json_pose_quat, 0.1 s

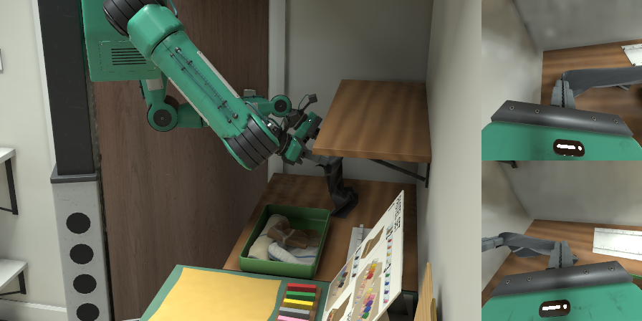R 575 -50 971, 90 -1 -44, -1 -100 0, 2. L 655 144 942, 75 -30 -58, -51 -83 -23, 2. Base. Camera 113 -1744 1629, 12 93 -35, 99 -13 -1
{"right": {"position": [0.575, -0.050, 0.971], "rotation": [0.002, 0.848, -0.002, 0.529], "gripper": 0.002}, "left": {"position": [0.655, 0.144, 0.942], "rotation": [0.020, 0.840, -0.294, 0.456], "gripper": 0.002}, "base": [0.000, 0.000, 0.000]}

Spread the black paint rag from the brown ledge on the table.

{"right": {"position": [0.561, -0.045, 0.956], "rotation": [-0.012, 0.873, 0.015, 0.488], "gripper": 0.003}, "left": {"position": [0.641, 0.149, 0.929], "rotation": [0.015, 0.854, -0.301, 0.424], "gripper": 0.003}}
